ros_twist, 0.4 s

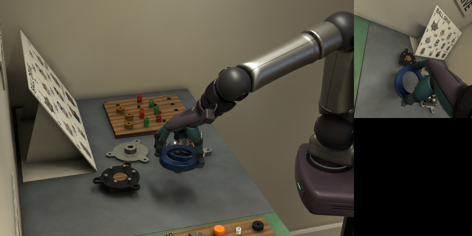R 500 291 101, 1 0 -100, 96 -27 1, 94, tips 15 -7 124, 24 103 125, 6 102 126, -10 42 57, -22 41 51. Base. Camera 454 1466 844, 4 -88 -48, -100 -6 3

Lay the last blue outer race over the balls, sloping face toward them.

twist: {linear: {x: -0.006, y: -0.204, z: 0.055}, angular: {x: 0.00, y: 0.00, z: 0.02}}
gripper: {position: 0.080}
thumb: {thumb_x: 0.000, thumb_y: 0.000, thumb_z: 0.000}
index: {index_x: 0.000, index_y: 0.000, index_z: 0.000}
middle: {middle_x: 0.000, middle_y: 0.000, middle_z: 0.000}
ring: {ring_x: -0.002, ring_y: 0.004, ring_z: -0.003}
little: {little_x: 0.000, little_y: 0.000, little_z: 0.000}
cmd_vel: {linear: {x: 0.000, y: 0.000}, angular: {z: 0.000}}
